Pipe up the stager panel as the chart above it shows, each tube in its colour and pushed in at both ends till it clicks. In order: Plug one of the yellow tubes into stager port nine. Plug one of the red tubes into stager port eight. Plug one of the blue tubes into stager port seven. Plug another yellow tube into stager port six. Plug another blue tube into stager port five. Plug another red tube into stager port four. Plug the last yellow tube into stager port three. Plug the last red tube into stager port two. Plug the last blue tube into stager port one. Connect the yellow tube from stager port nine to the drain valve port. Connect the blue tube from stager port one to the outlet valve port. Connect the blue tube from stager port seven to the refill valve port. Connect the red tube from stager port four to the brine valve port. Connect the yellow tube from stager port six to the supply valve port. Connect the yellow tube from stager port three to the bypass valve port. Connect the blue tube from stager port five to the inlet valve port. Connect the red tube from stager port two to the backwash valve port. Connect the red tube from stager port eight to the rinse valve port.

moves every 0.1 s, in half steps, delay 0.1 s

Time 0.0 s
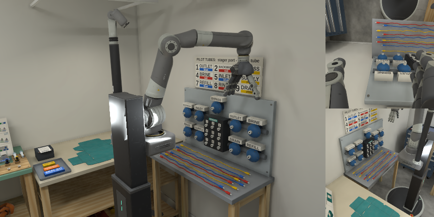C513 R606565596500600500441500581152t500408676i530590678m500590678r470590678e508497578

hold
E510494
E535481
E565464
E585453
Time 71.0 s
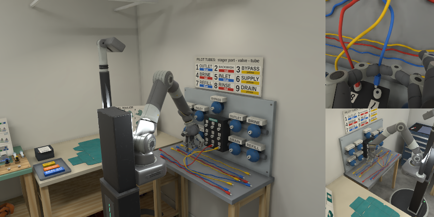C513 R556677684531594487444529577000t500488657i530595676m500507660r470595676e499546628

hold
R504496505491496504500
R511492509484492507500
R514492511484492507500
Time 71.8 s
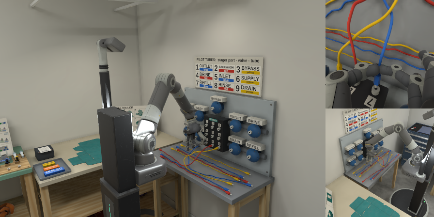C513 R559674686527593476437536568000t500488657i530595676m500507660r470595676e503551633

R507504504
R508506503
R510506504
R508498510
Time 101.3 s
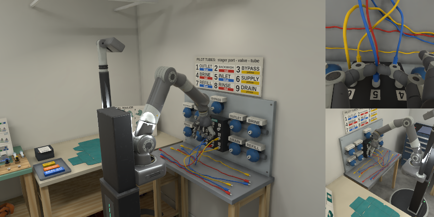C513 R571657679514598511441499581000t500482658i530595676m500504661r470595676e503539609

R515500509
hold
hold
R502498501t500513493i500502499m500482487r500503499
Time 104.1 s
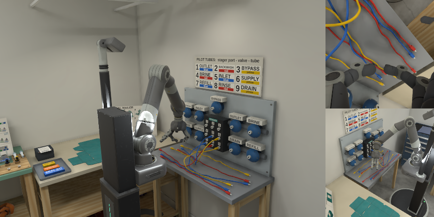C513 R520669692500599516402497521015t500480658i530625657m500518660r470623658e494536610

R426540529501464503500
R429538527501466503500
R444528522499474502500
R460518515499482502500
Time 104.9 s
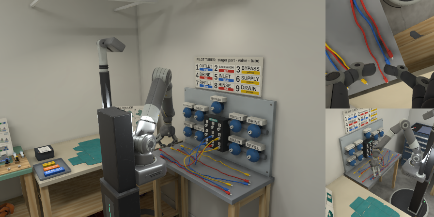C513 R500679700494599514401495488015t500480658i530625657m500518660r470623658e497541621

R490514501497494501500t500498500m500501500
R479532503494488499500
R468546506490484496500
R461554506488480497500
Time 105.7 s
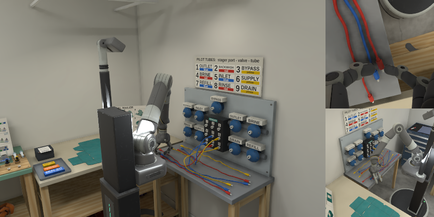C513 R490697701494600502404495472018t500478658i530625657m500519660r470623658e499552637

R510514506
R521504515
R523500519
R522500518
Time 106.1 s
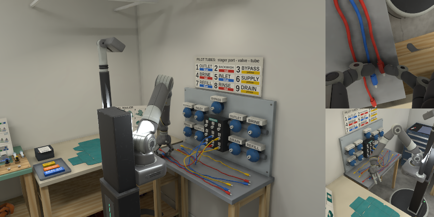C513 R494699704494600502404495472018t500478658i530625657m500519660r470623658e501554639

R515500514
hold
R491500492
R478500482
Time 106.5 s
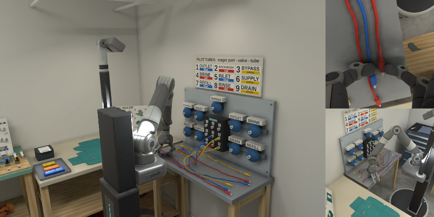C513 R496699706494600502404495472018t500478658i530625657m500519660r470623658e502555640

R471500478
R473500476
R482500484
R494500491t500500501
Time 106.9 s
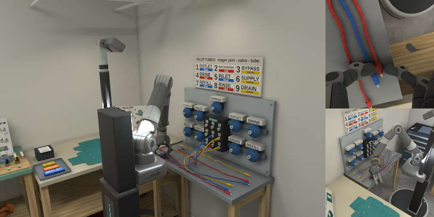C513 R490699701495600503404496472018t500478658i530625657m500519660r470623658e499552638

R511502490e498498496
R525506487
R526508485
R520512482500500500500
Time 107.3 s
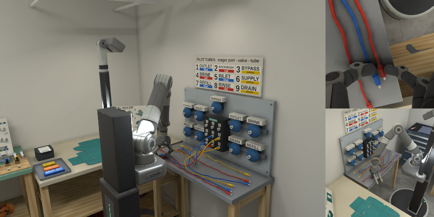C513 R493700699495600503404496472016t500479657i530625657m500519660r470623658e499552637

R512512489
R505510491t500496503
hold
R501510494t500494504
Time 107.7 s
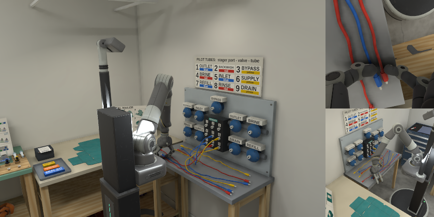C513 R495700697495600503404496471014t500482655i530625657m500519660r470623658e500552636

hold
Rt500493505
Rt500499504m500496500
R502506497t500501503m500495500
R502504497t500502503m500495500
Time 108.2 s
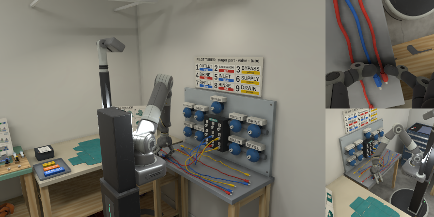C513 R495700697495600503404496471011t500482656i530625657m500517660r470623658e500552636

Rt500502502m500495500
Rt500502502m500495500
R498506496t500502502m500495500
Rt500502502m500495500
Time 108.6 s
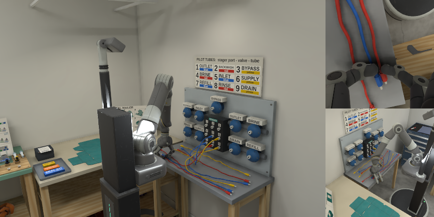C513 R495700697495600503404496471003t500485657i530625657m500511661r470623658e500552636

Rt500497501m500494499
Rt500497501m500494499
Rm500494499
R499508497t500499501m500497499
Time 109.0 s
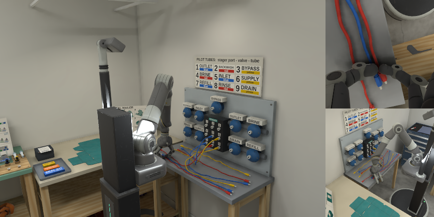C513 R495700697495600503404496471001t500484657i530625657m500508661r470623658e500552636

Rt500505499i500498502m500492495r500499500
Rt500510496i500495505m500485490r500496503
R499508497t500513494i500491508m500480486r500493506
Ri500491507r500493505
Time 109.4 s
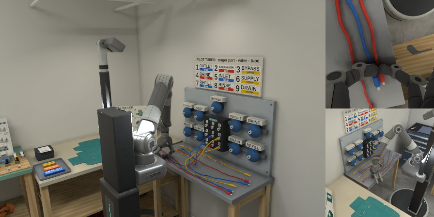C513 R495700697495600503404496471000t500485656i530622660m500507660r470617663e500552636

Ri500492506m500480486r500494504
Ri500492506r500495504
R497504498i500492505r500492505
R498480496i500492505r500492505
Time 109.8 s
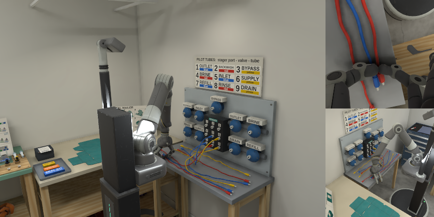C513 R495700697495600503404496471000t500485656i530612667m500507660r470611668e500552636

R503452495499502502500t500512494r500495503
R519430484502512501500t500512494i500493504m500479485r500496502
R537422471503522502500i500493504r500496502
R550428465503530502500
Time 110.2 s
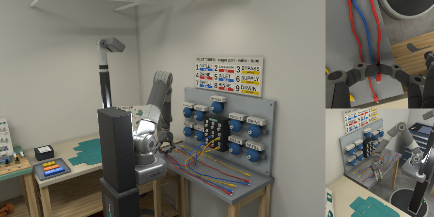C513 R499686694495600505402496480000t500486657i530602673m500507661r470602673e498544624

R556440466503534502500i500496502r500496502
R555450475502536501500m500478485
R552454488503536499500r500497501
R553458498502536497500i500498500r500498501
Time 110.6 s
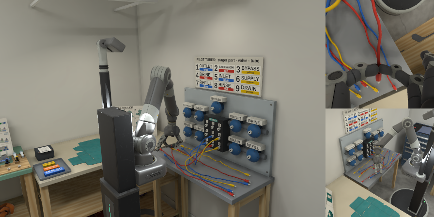C513 R510675688496600509400495504000t500486657i530598675m500507661r470599675e496538614

R553464502503536495500t500513493r500498501
R553470505501538494500i500498501m500478484r500497501
R555470506500538496500i500498501r500498501
R556472504500536496500r500498500
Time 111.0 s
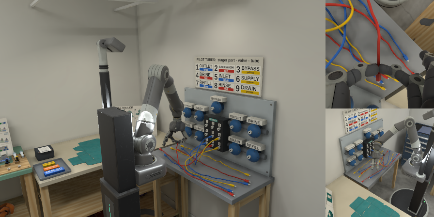C513 R522667689502599511405498533000t500486657i530596676m500507662r470596676e493536610

R557476500499536494500m500477484r500499500
R555478494499536494500
R554480489499536494500
R553480483498536496500
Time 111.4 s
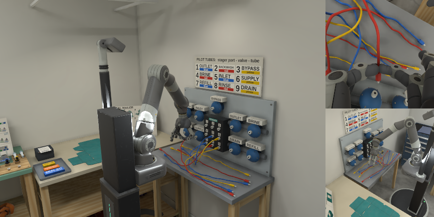C513 R536661688509599509421502561000t500486658i530595676m500507662r470594676e493536610

R554480484498536496500t500513492
R559484492498534496500
R562488503498528496500
R554498512497516498500
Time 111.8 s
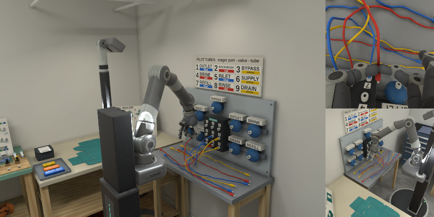C513 R549658686513599505439504579000t500486658i530595676m500507662r470594676e495537612

R537506516498506499500
R519506512
hold
hold
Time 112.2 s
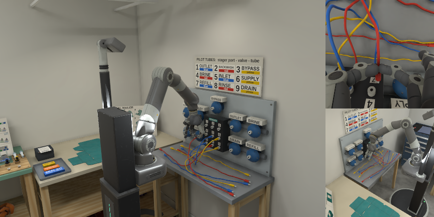C513 R554659688513599503441505581000t500486658i530595676m500507662r470594676e498539615

R500500500
hold
R507496497
R519486493
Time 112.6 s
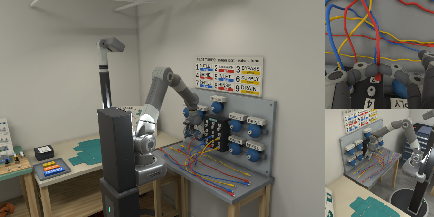C513 R555658688514599504441505581000t500486658i530595676m500507662r470594676e498539615

R525482494
R521486497
R515494498
R511502502
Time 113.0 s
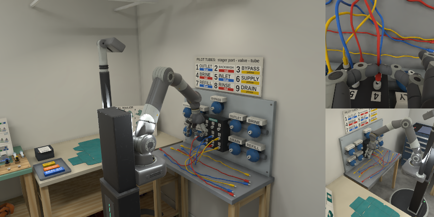C513 R560655687513599504441505581000t500486658i530595676m500507662r470594676e500539614

R510508506
R509510508
R509506508
R509498508
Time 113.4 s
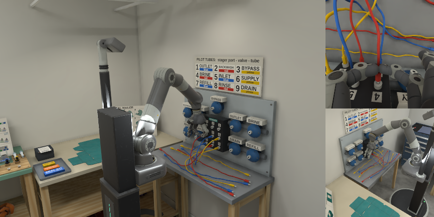C513 R561657688513599503441505581000t500486658i530595676m500507662r470594676e501541616

R511496509
R511498509
R513500510
R518500513
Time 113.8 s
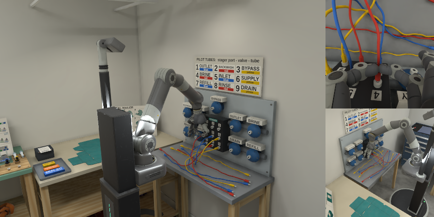C513 R562657689513599503441505581000t500486658i530595676m500507662r470594676e502541617

R522500514
R522500514
R522500514
hold
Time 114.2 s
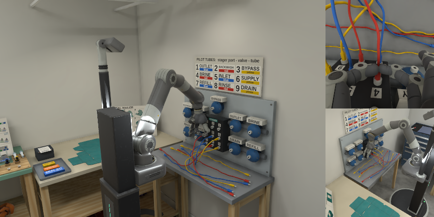C513 R564657691513599503441505581000t500486657i530595676m500507662r470594676e504543618

R515502509
hold
hold
R504500500t500512493i500503499m500480485r500503499
R494498494t500505497i500514492m500492492r500514493
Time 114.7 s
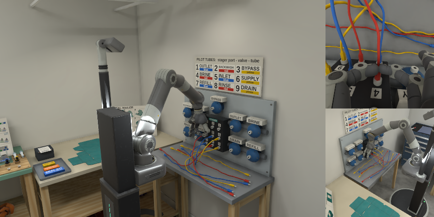C513 R564657691513599503441505581000t500486657i530595676m500507662r470594676e504543618

R496498495t500497500i500521488m500506497r500519489
Rt500494500i500521487m500511498r500521487
Rt500492501i500518487m500511499r500518487
Rt500494501i500511491r500512491
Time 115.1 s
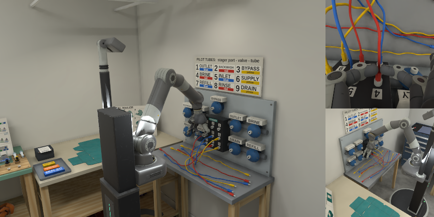C513 R563657690514599504441505581006t500483657i530616664m500513659r470615665e502542617

Rt500498500m500503500r500507494
Rr500504497
R498498499m500499500
R491478495
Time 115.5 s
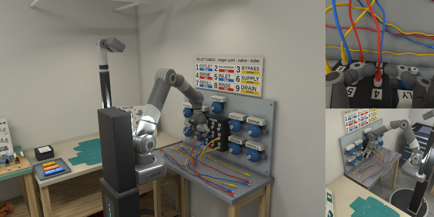C513 R563657690514599504441505581015t500480657i530624657m500519660r470624657e502542617

R485458491
R486454484
R497462475503498499500
R517480454508494498500
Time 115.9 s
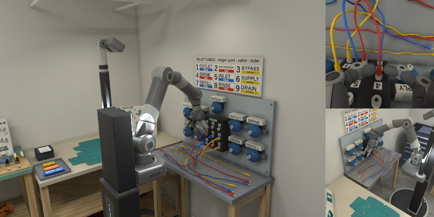C513 R560649687514599504441505580015t500480657i530624657m500518660r470625657e499539613

R534494434512490496500
R547506423513490494500
R553514418516490493500
R553518418516488493500
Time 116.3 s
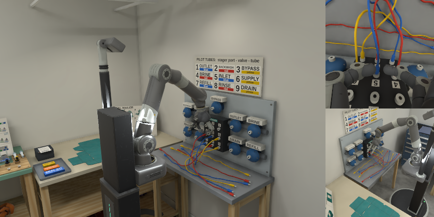C513 R570649670517597517434499575015t500480657i530624657m500518660r470625657e495534600

R553516415516488493500
R553516418515488495500
R555518419517490496500
R555522419518490494500
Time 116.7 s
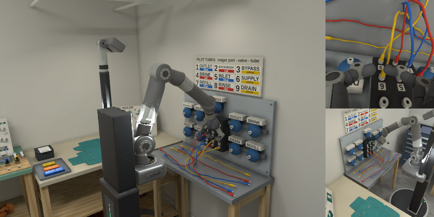C513 R581652654519594528428494569015t500480657i530624657m500518660r470625657e496533593

R556526422517490492500
R557536427515490491500
R555544438514490490500e555520464
R543544461512494489500
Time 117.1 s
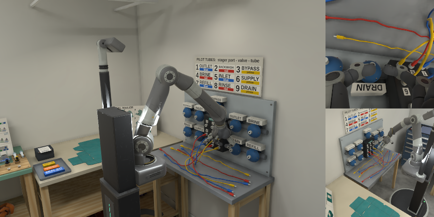C513 R595660636522588542422490562015t500480657i530624657m500518660r470625657e508536583

R528540485506498490500
R520540494504498490500
R520540498504498490500
R516538501504498490500
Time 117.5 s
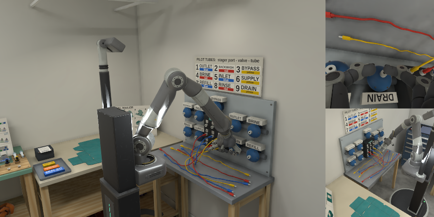C513 R601669634527584546420493560015t500480657i530624657m500518660r470625657e517541574

R511532509504498490500
R504518509
hold
hold
